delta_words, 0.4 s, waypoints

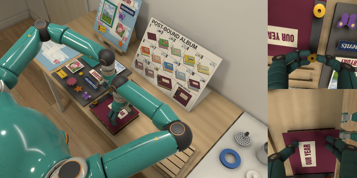R -50 914 556, -1 100 0, -75 -1 -66, 75, tips 0 -46 145, 12 45 146, -12 45 146. L -108 912 697, 0 100 0, -73 1 68, 12, tips 0 17 129, 12 -12 130, -12 -12 130. Base. Camera 963, 0 79 62, 100 -1 0

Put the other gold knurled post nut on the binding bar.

R down 8 near 1 tipright 1 open 1t500500500i500501501m500501501 L down 3 tipaway 0 close 12t500494497i500505498m500505497 B500500500
